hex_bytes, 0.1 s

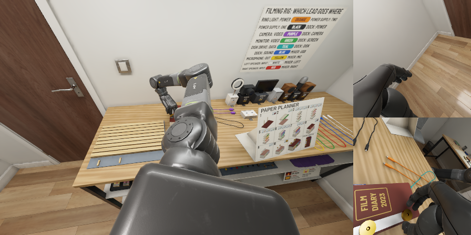R -29 527 588, -1 100 0, 70 0 -71, 29, tips 14 25 125, 24 69 126, 6 69 125, -10 41 65, -22 40 58. L -347 108 -353, 0 100 0, 97 0 -22, 96, tips 15 12 123, 21 -106 124, 4 -106 125, -13 -107 122, -28 -104 102. Base. Head -77 44. Camera 623, 1 69 72, 100 -1 0

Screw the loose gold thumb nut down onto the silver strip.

7F68058037EF80C57AB248008008008008008008008008008008008008008008007FF8067FF800800800000800800800800800800800800800800800800800800800800800800800800
